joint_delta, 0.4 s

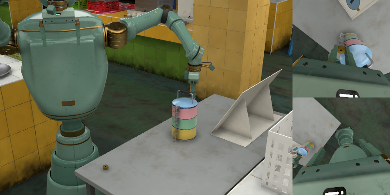R joints 137 10 -91 88 -89 120 -140, 348 9 1328, 0 0 -100, 0 -100 0, 110. L joints 73 127 -99 114 111 -72 -104, 130 599 979, -1 0 -100, 94 -34 -1, 23. Torso joints 391. Base. Camera 1684 70 1661, -90 17 -40, 19 98 -1

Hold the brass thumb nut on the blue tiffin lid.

R502499500498500502499500 L557506480499502453104516 T499 B500500500
